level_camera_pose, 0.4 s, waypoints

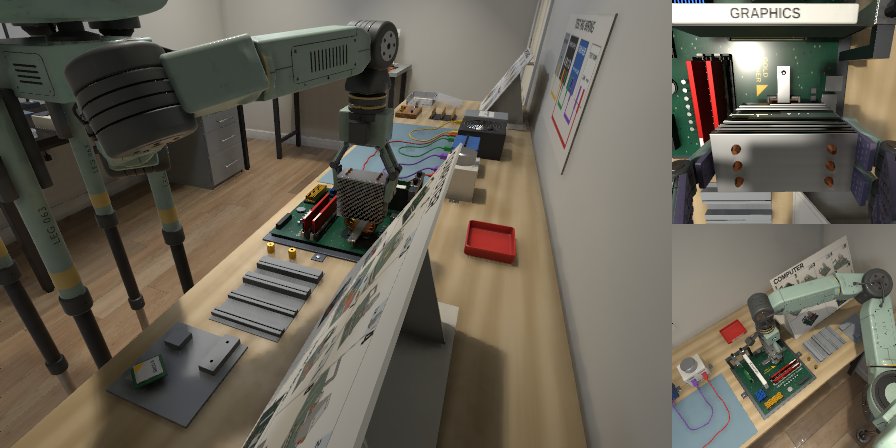R 54 295 636, 0 100 0, 93 0 -38, 91. Base. Camera 410, 0 51 86, 100 -1 0
R514574409500600500593500462091 B500500500

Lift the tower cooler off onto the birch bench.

R513567409500600500592500462082
